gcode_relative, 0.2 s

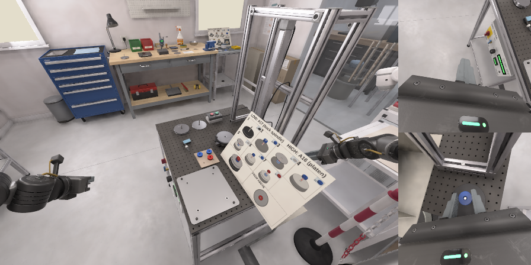R 530 -654 872, 53 37 -77, 57 -83 0, 30. L 557 329 942, 65 -16 -74, -24 -97 0, 0. Base. Camera 133 -17 1477, 74 -16 -65, -21 -98 0

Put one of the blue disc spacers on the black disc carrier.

T1 G91 G1 X-0.2 Y-0.9 Z-18.9 A0.0 B0.0 C0.0 S18.3
